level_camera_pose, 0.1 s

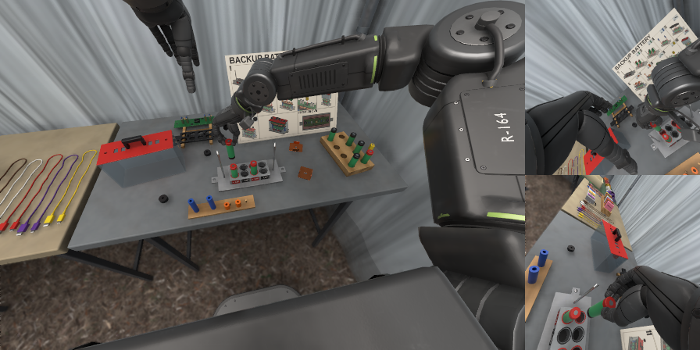R -95 353 388, 0 100 0, -95 0 32, 14, tips 12 26 104, 20 52 105, 5 53 105, -9 36 47, -18 35 43. L -120 141 328, 0 100 0, 19 0 -98, 81, tips 13 10 103, 18 -89 104, 3 -90 105, -11 -90 102, -24 -88 86. Base. Camera 507, 0 80 61, 100 0 0
R476588347500600500405500532014t500500500i500500500m500500500r500500500l500500500 L470535332500600500519500402081t500500500i500500500m500500500r500500500l500500500 B500500500

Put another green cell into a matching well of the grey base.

R476589347500600498405501532000t500510497i499496499m500493498r500499500
